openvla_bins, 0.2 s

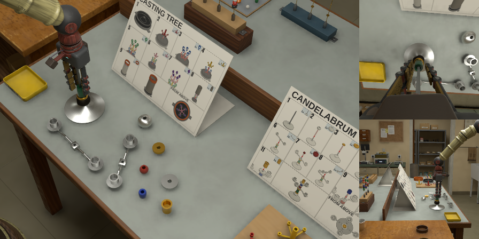R -317 -107 1696, -1 62 79, 78 50 -38, 37. Camera 1382, 1 -62 -78

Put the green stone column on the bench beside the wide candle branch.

128 128 128 128 128 128 23
